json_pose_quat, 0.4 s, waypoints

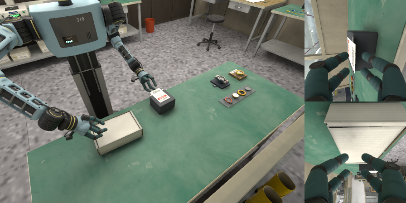R 522 -72 129, 2 67 -74, -100 2 -1, 24, tips 19 -20 131, 19 20 131, -19 20 131, -19 -19 131. L 335 317 80, 96 9 -26, -26 -3 -97, 24, tips 18 20 131, 19 -20 131, -19 -20 131, -19 20 131. Base. Camera 1033 -84 752, -62 35 -70, 50 86 -1
{"right": {"position": [0.522, -0.072, 0.129], "rotation": [0.259, -0.653, 0.667, 0.249], "gripper": 0.024, "thumb": [0.019, -0.020, 0.131], "index": [0.019, 0.020, 0.131], "middle": [-0.019, 0.020, 0.131], "ring": [-0.019, -0.019, 0.131]}, "left": {"position": [0.335, 0.317, 0.080], "rotation": [0.448, -0.588, 0.533, -0.412], "gripper": 0.024, "thumb": [0.018, 0.020, 0.131], "index": [0.019, -0.020, 0.131], "middle": [-0.019, -0.020, 0.131], "ring": [-0.019, 0.020, 0.131]}, "base": [0.000, 0.000, 0.000]}

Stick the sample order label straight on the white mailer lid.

{"right": {"thumb": [0.019, -0.020, 0.132], "ring": [-0.019, -0.020, 0.132]}, "left": {"position": [0.362, 0.320, 0.082], "rotation": [0.447, -0.588, 0.534, -0.412], "ring": [-0.019, 0.019, 0.131]}}
